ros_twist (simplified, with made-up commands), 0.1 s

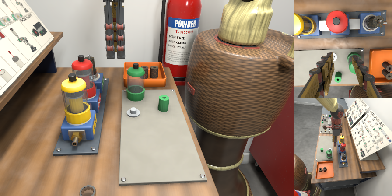R 501 115 1047, 1 1 -100, -19 -98 -1, 43. Camera 580 672 1242, -25 -81 -53, -96 27 3

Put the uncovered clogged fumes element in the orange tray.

twist: {linear: {x: 0.120, y: -0.192, z: 0.018}, angular: {x: 0.00, y: 0.00, z: 0.00}}
gripper: {position: 0.043}
